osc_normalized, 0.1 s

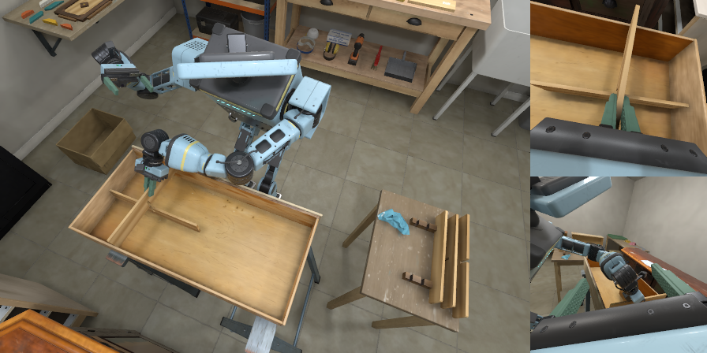R 352 -291 437, 36 93 -7, 85 -29 43, 110. L 574 -146 181, 61 4 -79, 6 -100 0, 9. Base. Camera 786 445 1093, -46 -23 -86, -48 88 2

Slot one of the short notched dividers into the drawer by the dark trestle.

[0.000, 0.000, 0.000, 0.000, 0.000, 0.000, -1.00, 0.004, 0.003, -0.001, 0.004, 0.002, 0.017, 1.00, 0.000, 0.000, 0.000]
